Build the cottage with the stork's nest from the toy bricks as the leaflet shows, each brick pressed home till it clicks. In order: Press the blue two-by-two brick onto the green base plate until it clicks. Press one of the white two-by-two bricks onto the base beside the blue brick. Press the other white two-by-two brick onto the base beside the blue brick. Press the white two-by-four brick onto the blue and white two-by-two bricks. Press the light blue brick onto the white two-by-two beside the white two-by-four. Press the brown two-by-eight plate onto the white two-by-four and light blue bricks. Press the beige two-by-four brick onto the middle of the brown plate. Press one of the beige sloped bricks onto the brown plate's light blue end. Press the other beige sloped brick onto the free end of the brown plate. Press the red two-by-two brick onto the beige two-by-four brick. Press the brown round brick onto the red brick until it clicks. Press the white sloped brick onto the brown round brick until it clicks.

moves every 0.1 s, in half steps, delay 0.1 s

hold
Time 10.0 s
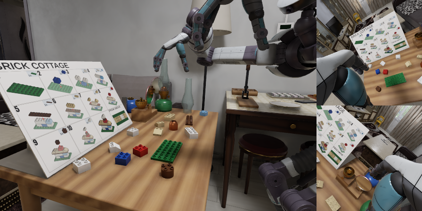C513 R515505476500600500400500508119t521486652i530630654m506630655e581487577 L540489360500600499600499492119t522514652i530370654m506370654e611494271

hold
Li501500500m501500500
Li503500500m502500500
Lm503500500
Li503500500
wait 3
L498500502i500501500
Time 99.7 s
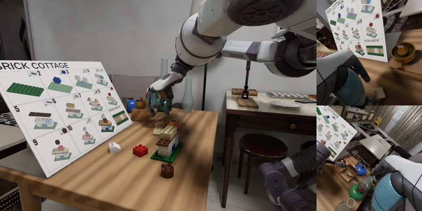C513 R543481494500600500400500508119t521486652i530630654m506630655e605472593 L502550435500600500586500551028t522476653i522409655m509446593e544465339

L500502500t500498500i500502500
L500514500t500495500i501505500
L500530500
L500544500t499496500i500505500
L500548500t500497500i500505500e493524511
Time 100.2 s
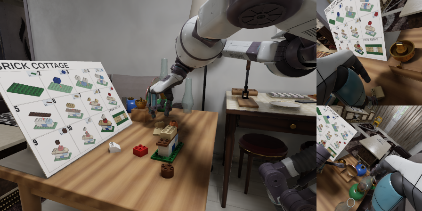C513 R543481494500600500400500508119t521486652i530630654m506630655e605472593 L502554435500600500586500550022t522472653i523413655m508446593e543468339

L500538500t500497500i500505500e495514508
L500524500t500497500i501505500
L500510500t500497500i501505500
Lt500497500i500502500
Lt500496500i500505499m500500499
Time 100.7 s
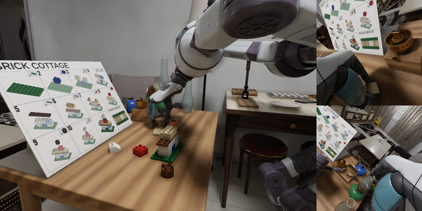C513 R543481494500600500400500508119t521486652i530630654m506630655e605472593 L502561435500600500586500550016t522468653i523419655m508446593e542471340

Lt501486497i502515496m500500496
Lt502476493i504525491
Lt503474491i505527490m500500496
Lt503472491i505528490m500500496
Lm500500496
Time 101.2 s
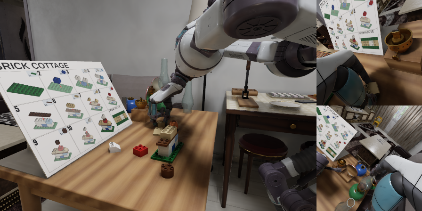C513 R543481494500600500400500508119t521486652i530630654m506630655e605472593 L502561435500600500586500550013t521466653i525421655m509446587e542471340

Lm500500496
Lm500500496
L500496500
L502480498m500500496
L503462494500502500500
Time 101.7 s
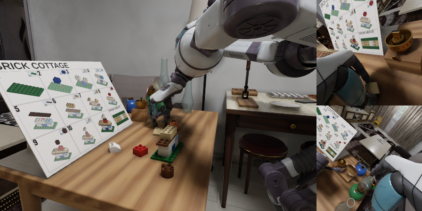C513 R543481494500600500400500508119t521486652i530630654m506630655e605472593 L502560435500600500586500550013t521466653i525421655m509446582e543470340

L506446477500512500500
L511442455500524500500m500499498e537464429
L511442429500538500500e561462392
L511448411500548500500e582472366
L512458401500554500500e600490351
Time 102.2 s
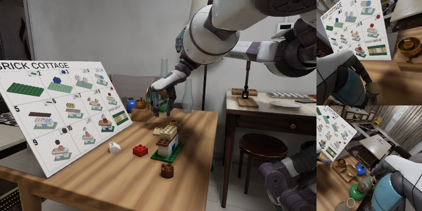C513 R543481494500600499400500508119t521486652i530630654m506630655e605472593 L504546422500600500596500528013t521466653i525421655m509445579e554462319

L514460399502556500500e613504353
L520470398500556498500e621518361
L524476398500554500500e628526372
L527486408502548500500t504472492i503527490e619526397
L526498424502540500500
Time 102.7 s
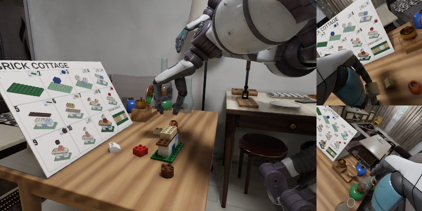C513 R543481494500600499400500508119t521486652i530630654m506630655e605472593 L510539396499600500598501481013t521466653i524421655m509445579e584466287

L519512452500524498500
L511522475500510498500
L503518492
hold
hold
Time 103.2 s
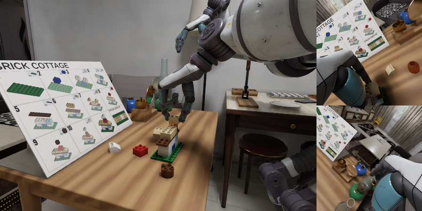C513 R543481494500600500400500508119t521486652i530630654m506630655e605472593 L512542390500600500595500469013t522466653i523421655m509445579e593470280

hold
L498510500500502500500
L496522502498504500500
L496528500498504500500
L498522498
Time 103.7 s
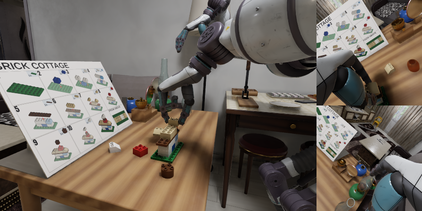C513 R543481494500600500400500508119t521486652i530630654m506630655e605472593 L512545390500600500595500468013t522466653i523421655m509445579e592471281

L500518496
L500516498
L498518500
L500522500
L500520500
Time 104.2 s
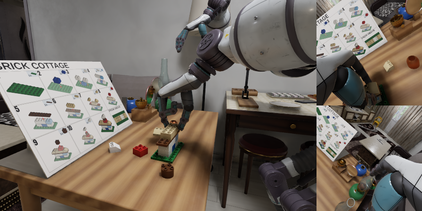C513 R543481494500600500400500508119t521486652i530630654m506630655e605472593 L512549389499600500595500467013t521466653i523421655m509445579e592473281

hold
Lt503473491
hold
Lt502479494i504521493
L500506500t501493499i501507499
L500500498t500500501i500499500
L500498500t500501500
L500498500i500499500
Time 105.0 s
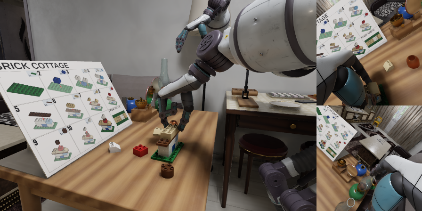C513 R543481494500600500400500508119t521486652i530630654m506630655e605472593 L512548389500600500595500468016t521468654i523420655m509445579e592473280

L502496500t500500499e500492502
L502490500t500502500i499498500e502492500
L500474502t500506500i499493499m500501504e504484498
L497460508t500510500i498489499m500501508
L485454529500498500500t500506500i499492500m500502509
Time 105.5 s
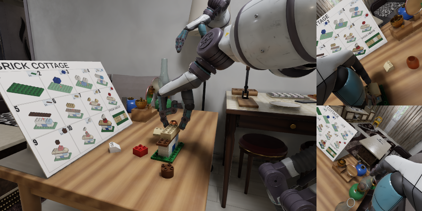C513 R543481494500600500400500508119t521486652i530630654m506630655e605472593 L512545389500600500595500468022t521472653i522415655m509445581e592470281

L474466554500494500500t500502500m500500508
L458492576500492500500m500500506
L449522587500492500500m500500503e406480579
L455538584500492500500m500500503
L469542569500492500500
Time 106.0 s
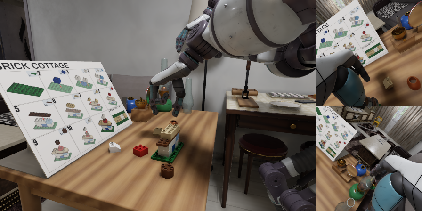C513 R543481494500600500400500508119t521486652i530630654m506630655e605472592 L503543406500600500596500473028t521476653i522408655m509446591e573465296

L484540543m500499501
L494534519
L500520504
hold
hold
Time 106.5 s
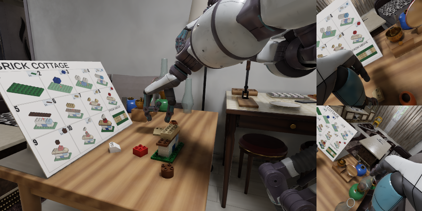C513 R543481494500600500400500508119t521486652i530630654m506630655e605472592 L500550413500600500597500475029t521476653i522408655m509446592e567468302

hold
L502516500t500497500i500504500
L502532498t500495500i501506500e498508500
L502546498
L498546498t500496500i501506500
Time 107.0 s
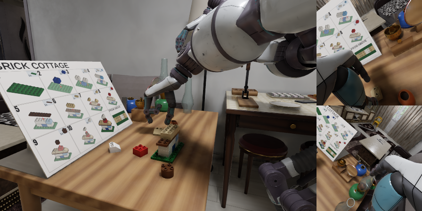C513 R543481494500600500400500508119t521486652i530630654m506630655e605472593 L500554413500600500597500475023t521473653i522412655m509446592e566470302

L500542500t500496500i500505500
L500524500i500505500
L502510500t500496500i500505500
L500502500t500496500i501506500
Lt500499500i500502500
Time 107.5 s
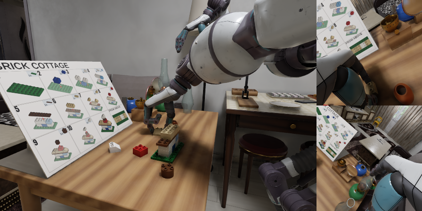C513 R543481494500600500400500508119t521486652i530630654m506630655e605472593 L500561413500600500597500475015t521468653i523419655m509446593e565473302

Lt501490498i502511497m500500498
Lt502479494i503520493m500501496
Lt503472491i505527490
Lm500500496
Lt503472491i505527490m500500496
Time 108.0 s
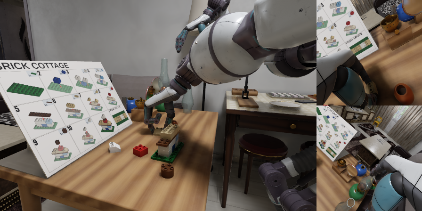C513 R543481494500600500400500508119t521486652i530630654m506630655e605472593 L500561413500600500597500475012t522466653i525421655m509446588e565473302

Lm500500496
Lm500500496
L500496500
L500480498m500500496
L501460494e511476491
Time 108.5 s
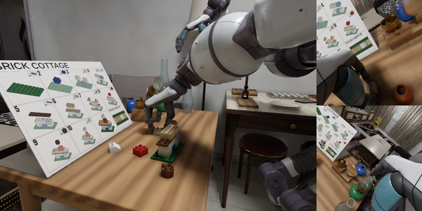C513 R543481494500600500400500508119t521486652i530630654m506630655e605472593 L500561413500600500597500475012t521466653i526421655m509446583e566473302

L502442478t504473492m500499497e524470478
L502432460500502500500
L500430436
L500434418500502500500t505473491m500499498e573482437
L508444404500504500500e585492430
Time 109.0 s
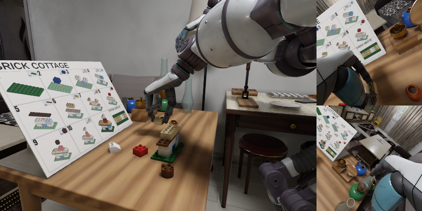C513 R543481494500600500400500508119t521486652i530630654m506630655e605472593 L500545403500600500597500475013t521466653i526421655m509445580e577467292

L514454399e591502431
L515472393500502502500e593516435
L511488393500502502500e590528441
L504502404500504500500e579530450
L500514420t506473492e560526466
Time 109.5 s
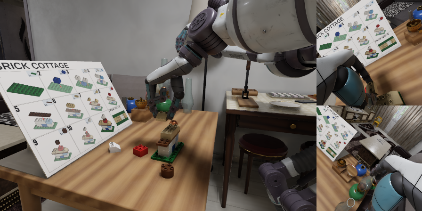C513 R543481494500600500400500508119t521486652i530630654m506630655e605472593 L503537375498600500596502471013t522466653i526421655m509444578e601471276

L497524447
L499526474
L499516492
hold
hold
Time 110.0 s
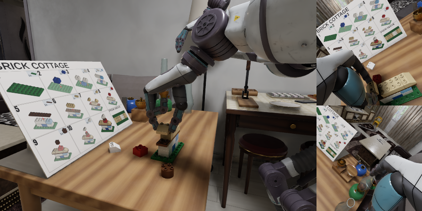C513 R543481494500600500400500508119t521486652i530630654m506630655e605472593 L503542367499600500596501471013t524466653i526421655m509444578e605475273

hold
L500512500498502502500
L500522498496502502500
L502526500
L502522504498500500500
L502520504
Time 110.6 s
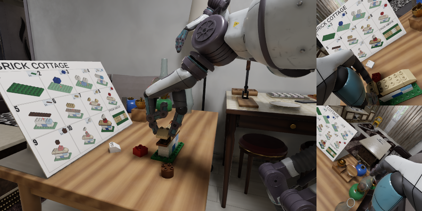C513 R543481494500600500400500508119t521486652i530630654m506630655e605472593 L503546367498600498595501470013t524466653i526421655m509444578e605476274

L500518502
L500518500
L500520500
L500520500
hold
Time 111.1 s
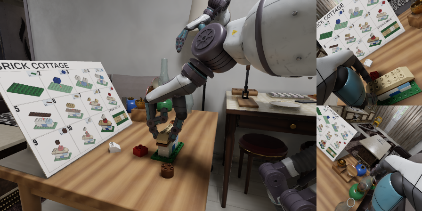C513 R543481494500600500400500508119t521486652i530630654m506630655e605472593 L503549368497600498595502470013t523466653i526421655m509444578e604476274

hold
L500506500t503486497i501514496
L500500500t500499500i500501500
L500498500t500501500i500499500
hold
L500496500t500500499e502492500
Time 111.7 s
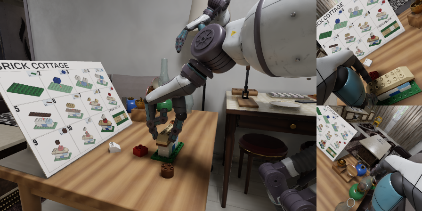C513 R543481494500600500400500508119t521486652i530630654m506630655e605472593 L503549368498600498595501470016t523468653i526419655m509444578e604476274

L500490500t500501500i500499500
L500476500t500504500i499495500m500500501
L500462500500498502500t500508500i498490499m500501506
L496456502502484502500t499508500i496490499m500501507
L489460505502466500500t499504500i497494500m500500507
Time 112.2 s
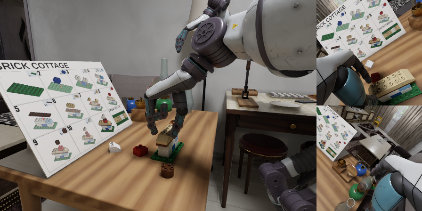C513 R543481494500600500400500508119t521486652i530630654m506630655e605472593 L503543368497600498596502471025t523474653i525412655m509445581e604474274

L477466508502452498500i498498500m500500508e455470528
L467472513502442498500m500500507e438464538
L458484516502438500500m500501506e425464549
L458498516500436500500
L460518514500436500500
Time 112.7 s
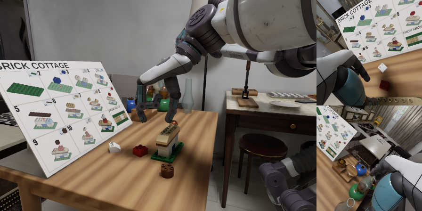C513 R543481494500600500400500508119t521486652i530630654m506630655e605472593 L496536370498600500598502517029t522476653i522408655m509446592e590467283

L465532512500438498500e417486564
L469540511500438498500e421492564
L475542510500438500500e427498563
L481542508498444500500e436504558
L487536505498454498500e449504549
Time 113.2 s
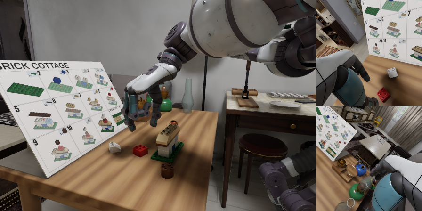C513 R543481494500600500400500508119t521486652i530630654m506630655e605472593 L488544373499600501575500566029t522476653i522408655m509446593e571466298

L492530503498468498500
L498526500500482500500
L500518500
hold
L500500500498500500500
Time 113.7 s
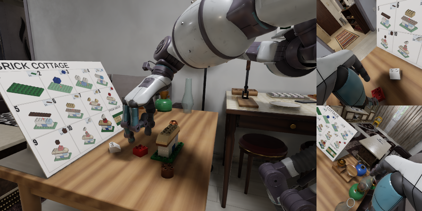C513 R543481494500600500400500508119t521486652i530630654m506630655e605472593 L487551373500600501560500580029t522476653i522408655m509446593e566468302

hold
hold
L500516502t500498500i500501500
L502532502500502500500t500495500i500505500
L502546500
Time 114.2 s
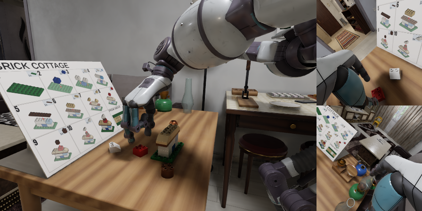C513 R543481494500600500400500508119t521486652i530630654m506630655e605472593 L487553374500600500560500580028t522475653i522408655m509446593e566469303

L502548500t499496500i500505500e494518503
L500538500t500496500i501505500e493512505
L500522502
L500508500t500496500i501504500
Lt500496500i500504500
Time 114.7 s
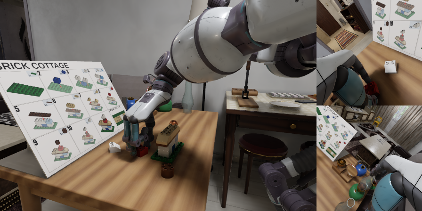C513 R543481494500600500400500508119t521486652i530630654m506630655e605472593 L487561374500600500561500579018t522469653i523416655m509446593e564472304

Lt500496500i500504500
Lt499500500i499500500
Lt500491498i501509498m500500498
Lt502480494i503519494m500501496
Lt503473491i505527491
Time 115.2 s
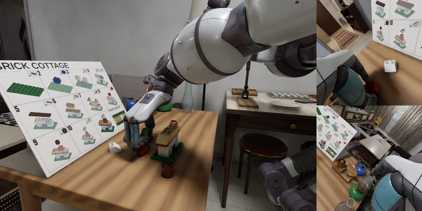C513 R543481494500600500400500508119t521486652i530630654m506630655e605472593 L487562374500600500561500579013t521466653i523419655m509446591e564472304

Lm500500496
Lt503474492i504527491m500500496
Lm500500496
L500498500m500500496
L500480502
